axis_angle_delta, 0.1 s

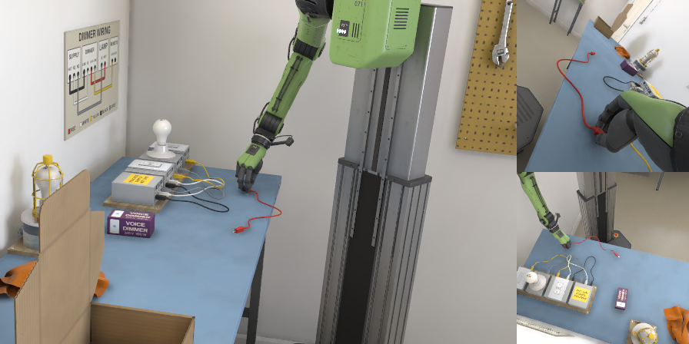R 71 -379 16, 4 -9 -99, 96 28 2, 6, tips 14 37 124, 24 59 125, 6 58 125, -10 40 59. Base. Camera 1487 1078 701, -68 -67 -30, -72 69 9

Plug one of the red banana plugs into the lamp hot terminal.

position: 0.2 0.1 1.8; rotation: 0.71 -0.39 0.58 4.5; gripper: 0.0; thumb: 0.4 2.6 -1.1; index: -0.2 -1.3 -0.5; middle: -0.1 -1.1 -0.5; ring: 0.0 0.1 -0.2
base: 0.0 0.0 0.0
